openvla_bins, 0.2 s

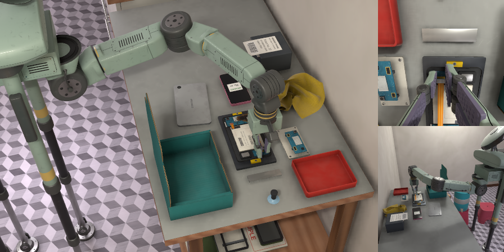R 214 64 1644, 5 68 73, -97 19 -12, 14. Base. Camera 1303, -5 -68 -73

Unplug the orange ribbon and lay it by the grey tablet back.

127 127 126 128 128 128 25 128 128 128
